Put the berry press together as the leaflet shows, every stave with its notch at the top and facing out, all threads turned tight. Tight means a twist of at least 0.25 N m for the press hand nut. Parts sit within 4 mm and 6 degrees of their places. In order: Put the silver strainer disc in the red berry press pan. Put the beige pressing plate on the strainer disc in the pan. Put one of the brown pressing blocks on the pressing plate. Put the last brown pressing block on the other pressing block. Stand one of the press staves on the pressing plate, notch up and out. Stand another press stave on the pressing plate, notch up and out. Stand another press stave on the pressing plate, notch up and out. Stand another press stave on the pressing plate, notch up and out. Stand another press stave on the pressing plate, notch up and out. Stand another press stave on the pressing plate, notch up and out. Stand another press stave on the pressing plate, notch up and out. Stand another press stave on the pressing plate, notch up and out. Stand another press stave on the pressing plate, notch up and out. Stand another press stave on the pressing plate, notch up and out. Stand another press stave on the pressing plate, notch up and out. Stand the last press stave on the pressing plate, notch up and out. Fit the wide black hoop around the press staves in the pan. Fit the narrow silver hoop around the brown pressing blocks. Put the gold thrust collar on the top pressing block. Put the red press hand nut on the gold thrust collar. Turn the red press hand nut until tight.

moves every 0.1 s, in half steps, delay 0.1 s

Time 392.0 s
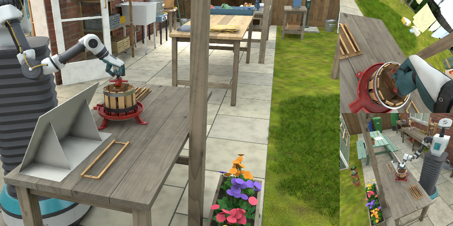C524 R436634661499600500597500523000t521544580i518543622m506543574r490540567l478539560e340614645

R542498439
R508498428i499504501
R471496432i499505502
R440496456
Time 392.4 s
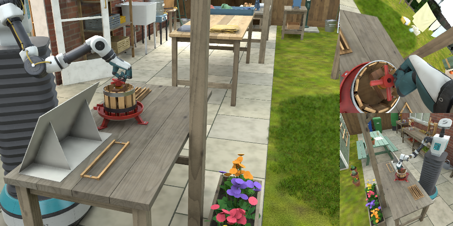C524 R440634647499600500597501523000t521544580i517549625m506543574r490540567l478539560e341608633

R424494491
R430496527i500501500
R450498558i500499500
R485498572i501497499
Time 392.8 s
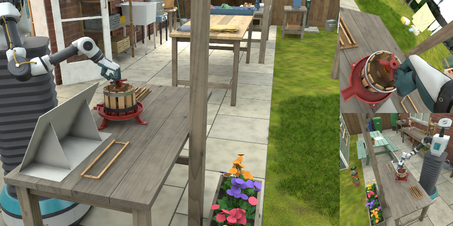C524 R427634650500600500597500523000t521544580i516552626m506543574r490540567l478539560e329610627

R521498572i501496499
R552498555
R572500523
R571500485i500501500
